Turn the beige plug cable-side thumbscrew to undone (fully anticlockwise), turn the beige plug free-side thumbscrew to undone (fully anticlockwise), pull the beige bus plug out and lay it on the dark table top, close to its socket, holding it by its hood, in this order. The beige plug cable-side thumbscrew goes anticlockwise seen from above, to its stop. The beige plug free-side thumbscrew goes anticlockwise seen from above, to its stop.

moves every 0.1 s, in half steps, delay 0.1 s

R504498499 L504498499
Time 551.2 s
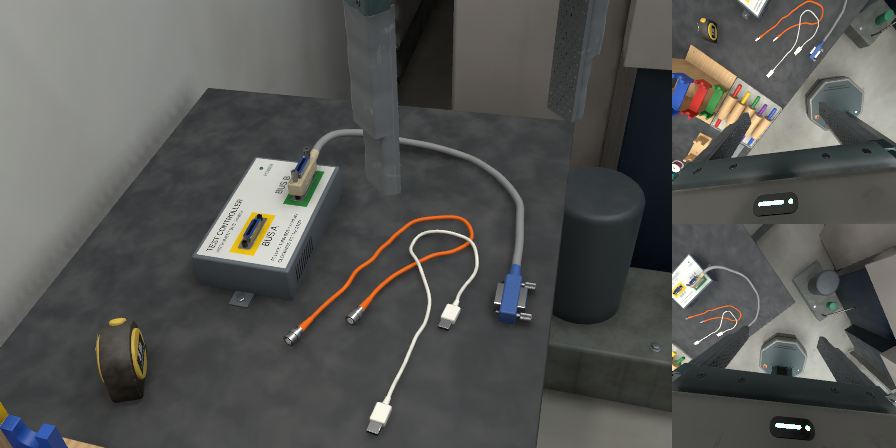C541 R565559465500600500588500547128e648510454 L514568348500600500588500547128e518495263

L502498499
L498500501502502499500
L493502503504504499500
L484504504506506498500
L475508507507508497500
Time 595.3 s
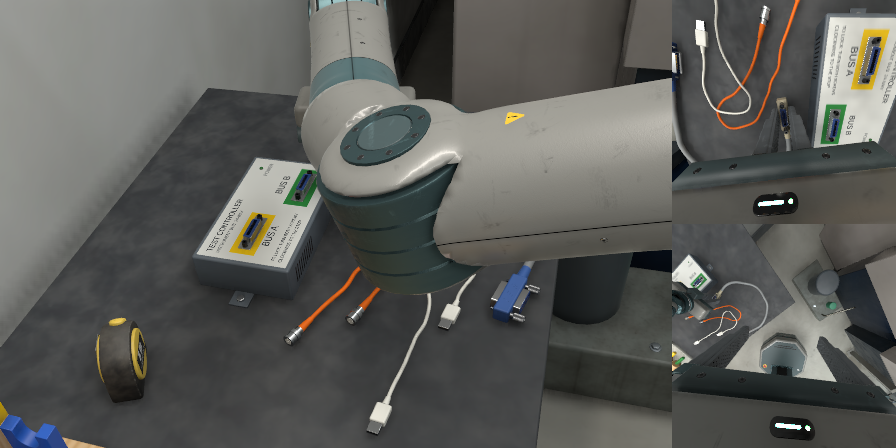C541 R565559465500600500588500547128e648509454 L494649427500600500401500514017e505572343

hold
L502500499
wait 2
L502500499500502500523
hold
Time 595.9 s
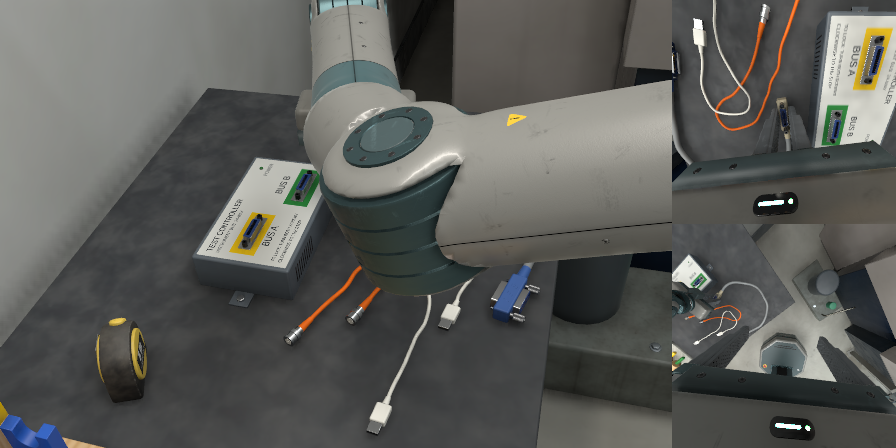C541 R565559465500600500588500547128e648509454 L494650427500600500401500514017e505573343

hold
hold
L503494497
L503486497
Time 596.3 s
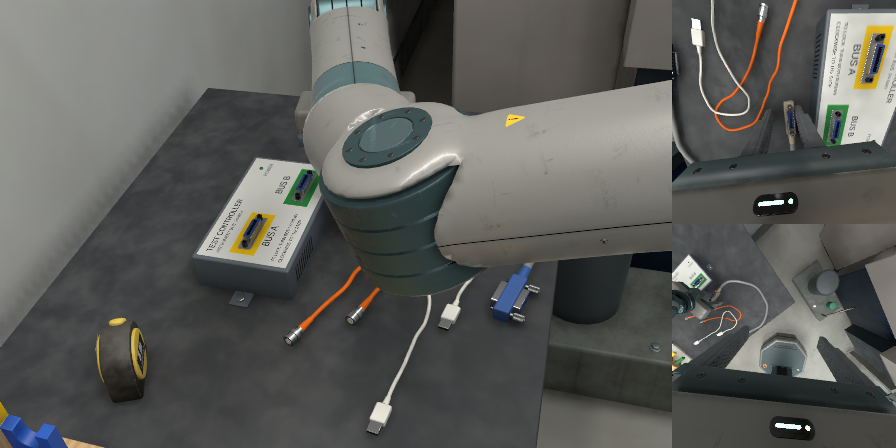C541 R565559465500600500588500547128e648509454 L494651428501600500401500515040e505573343

L504474499
L502456499500504500500
L504438499500508500500
L510420492500514500500
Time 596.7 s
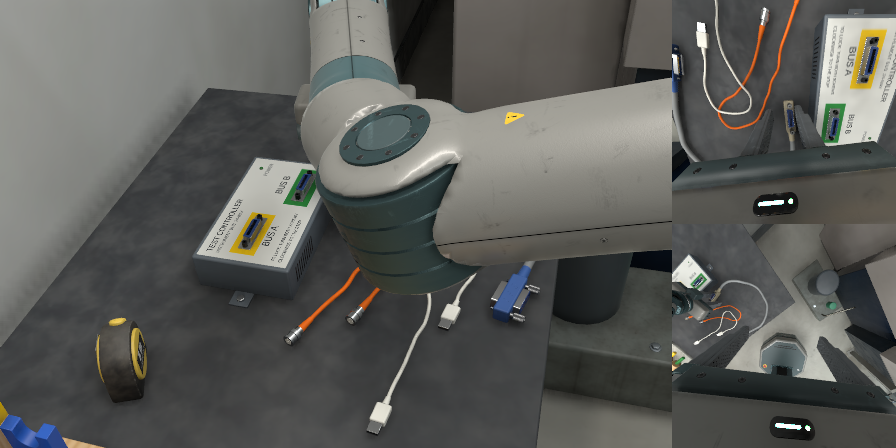C541 R565559465500600500588500547128e648509454 L494647427500600500401500515040e504572343

L516408485500516500500e485460489
L518398480500518500500e484456485
L520400480500518500500e485456489
L519416482498514501500
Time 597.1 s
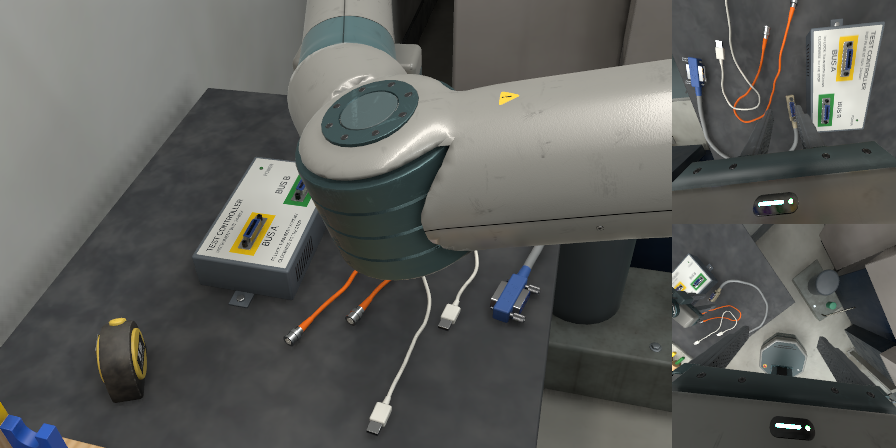C541 R565559465500600500588500547128e648509454 L495633426500600501403500524040e502565340

L516438485498510501500
L510464492
L505482496500504500500
hold
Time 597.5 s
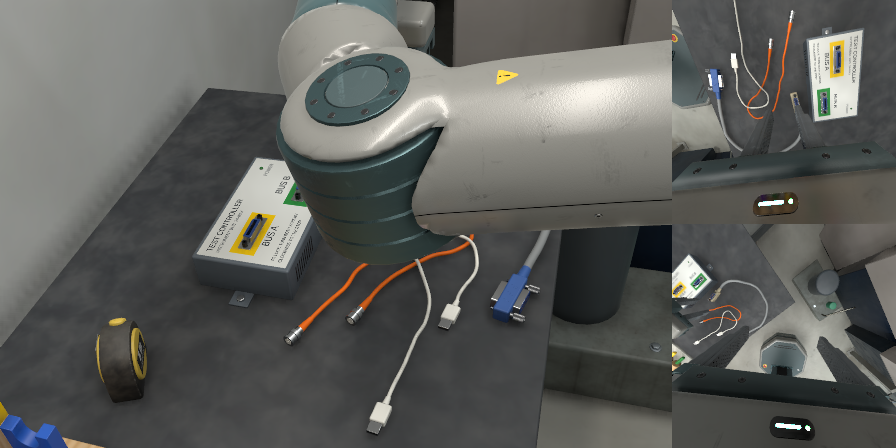C541 R565559465500600500588500547128e648509454 L498621423500600500405499531040e500560338

hold
hold
hold
hold
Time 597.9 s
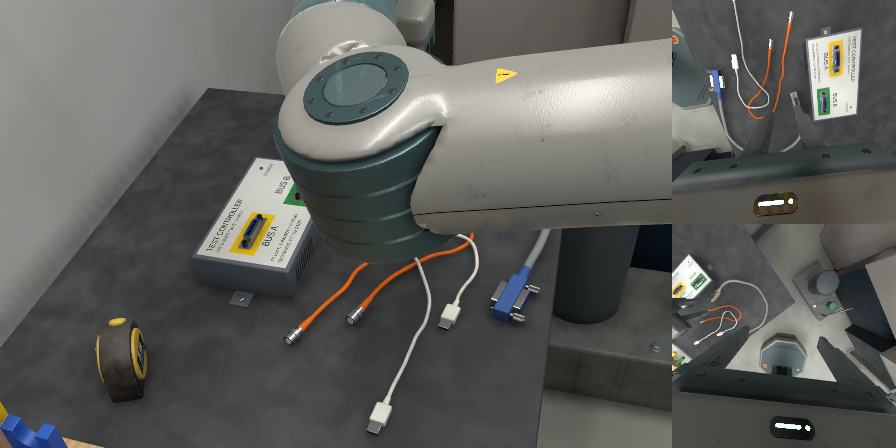C541 R565559465500600500588500547128e648509454 L498620423500600500405500532040e500560338

hold
hold
hold
hold
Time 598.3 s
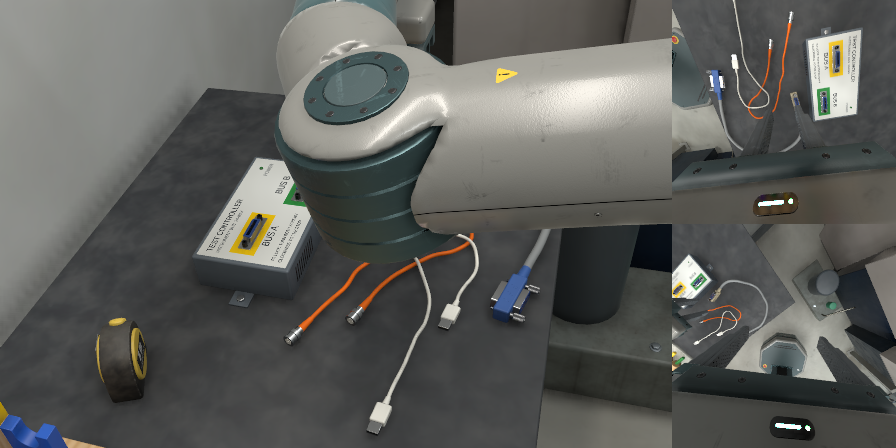C541 R565559465500600500588500547128e648509454 L498621423500600500405500532040e500560338

hold
hold
hold
hold
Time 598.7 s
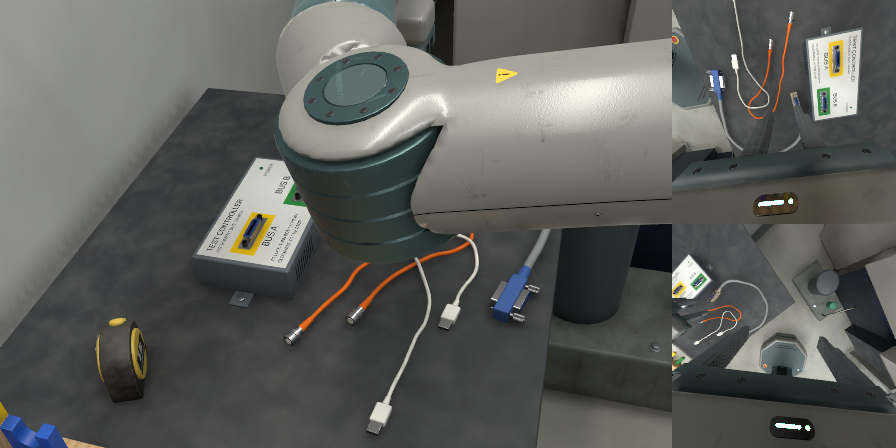C541 R565559465500600500588500547128e648509454 L498621423500600500405500532040e500560338

done
